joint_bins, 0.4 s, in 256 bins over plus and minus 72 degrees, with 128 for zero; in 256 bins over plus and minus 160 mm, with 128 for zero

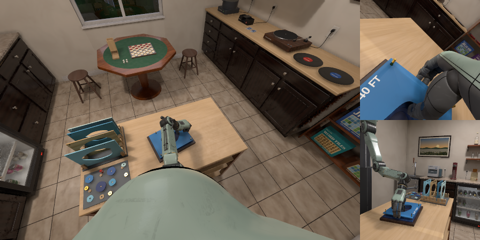R joints 0 21 64 -38 -71 73, 664 -115 54, 0 -5 -100, 41 -91 4, 55, tips 18 18 149, 31 92 150, 8 92 150, -14 52 68. Torso joints 801. Base. Camera 103 -11 972, 59 -9 -81, -15 -99 0

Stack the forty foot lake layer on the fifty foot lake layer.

128 128 127 126 129 130 92 126 104 136 130 141 131 129 140 132 128 128 128 128 128 128 128
